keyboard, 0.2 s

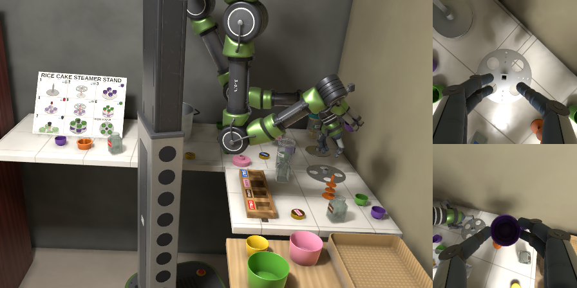R 501 463 1289, 70 65 29, 38 0 -92, 41, tips 0 -29 145, 12 29 146, -12 29 146. L 547 698 1553, 19 97 18, 63 2 -77, 38, tips 0 28 145, 12 -27 147, -12 -27 147. Base. Camera 1708, 3 41 91, 100 -8 0

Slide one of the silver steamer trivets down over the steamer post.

R> x15 L> f25
